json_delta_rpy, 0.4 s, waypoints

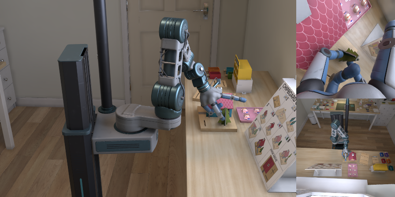R 483 106 64, 52 -7 -85, -7 -100 4, 21, tips 0 -22 157, 127 0 135, 0 18 157, 23 0 98. Base. Camera 109 -1387 856, 2 91 -42, 100 -3 -2

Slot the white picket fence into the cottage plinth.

{"arm": {"position": {"x": 0.0, "y": 0.1, "z": 3.9}, "thumb": {"thumb_x": 0.0, "thumb_y": 2.3, "thumb_z": 0.3}, "index": {"index_x": -0.5, "index_y": 0.0, "index_z": -0.4}, "middle": {"middle_x": 0.0, "middle_y": 2.1, "middle_z": 0.5}, "ring": {"ring_x": 0.0, "ring_y": 0.0, "ring_z": 0.7}}}
